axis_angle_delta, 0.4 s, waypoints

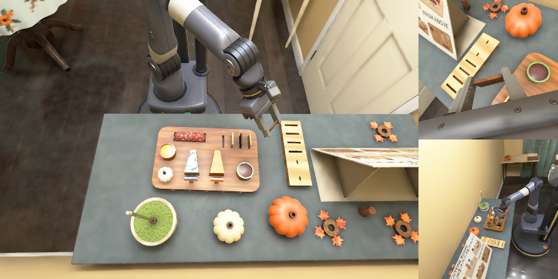R 433 365 185, 43 50 -75, 75 -66 -1, 46. Base. Camera 724 166 734, -41 3 -91, 1 100 2

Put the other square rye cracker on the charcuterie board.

position: -1.4 -8.8 -2.7; rotation: -0.02 0.00 1.00 23.5; gripper: 4.4
base: 0.0 0.0 0.0
